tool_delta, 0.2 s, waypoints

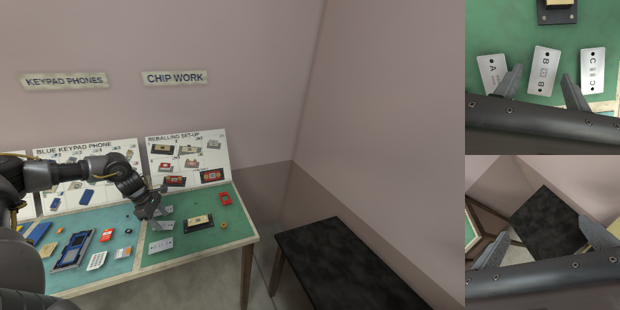R 555 316 131, 6 66 75, 96 16 -22, 110. L -289 572 459, 33 94 0, 1 0 -100, 62. Base. Camera 608, 0 50 87, 100 0 0

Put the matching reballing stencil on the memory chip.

R500500500 L498501506501500500491 B500500500
